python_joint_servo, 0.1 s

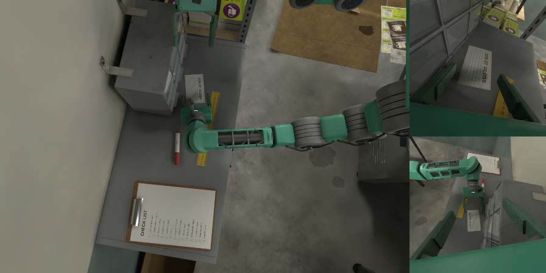R joints -14 37 48 38 96 -133 147, 570 87 1397, -4 72 -69, 91 32 28, 104. L joints 14 3 41 54 96 -116 135, 559 165 1131, 19 -82 -55, -97 -23 0, 91. Torso joints 517. Base. Camera 470 515 2102, 3 -20 -98, -99 -16 1
right.servo_j([-0.249, 0.643, 0.834, 0.663, 1.679, -2.313, 2.569])
right.gripper.move(0.104)
left.servo_j([0.242, 0.060, 0.711, 0.939, 1.679, -2.033, 2.364])
left.gripper.move(0.091)
torso.move(0.517)
base.move(0.000, 0.000, 0.000)

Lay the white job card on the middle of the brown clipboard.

left.servo_j([0.206, 0.067, 0.686, 0.932, 1.639, -1.966, 2.327])
